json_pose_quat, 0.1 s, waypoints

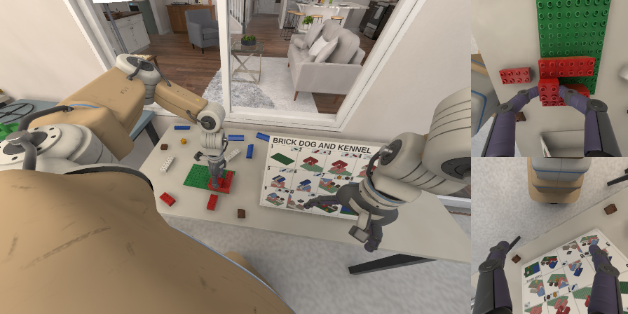R 344 -39 243, 0 0 -100, 0 100 0, 126, tips 0 -74 146, 0 74 147. L 309 358 72, -1 0 -100, 87 48 -1, 25, tips 0 20 145, 0 -21 146. Base. Head 42 48. Camera 80 55 640, 49 44 -75, 67 -74 0
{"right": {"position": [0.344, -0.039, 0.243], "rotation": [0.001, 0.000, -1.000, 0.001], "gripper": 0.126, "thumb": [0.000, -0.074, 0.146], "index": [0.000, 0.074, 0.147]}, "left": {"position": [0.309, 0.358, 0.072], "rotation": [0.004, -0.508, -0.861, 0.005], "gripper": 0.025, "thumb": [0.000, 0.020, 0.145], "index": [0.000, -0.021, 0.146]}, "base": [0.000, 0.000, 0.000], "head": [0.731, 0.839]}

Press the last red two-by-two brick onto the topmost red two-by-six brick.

{"right": {"position": [0.345, -0.040, 0.243], "rotation": [0.001, 0.000, -1.000, 0.000]}, "left": {"position": [0.310, 0.357, 0.067], "rotation": [0.008, -0.508, -0.861, 0.004], "gripper": 0.010, "thumb": [0.000, -0.009, 0.130], "index": [0.000, 0.020, 0.122]}, "base": [0.000, 0.000, 0.001], "head": [0.729, 0.839]}
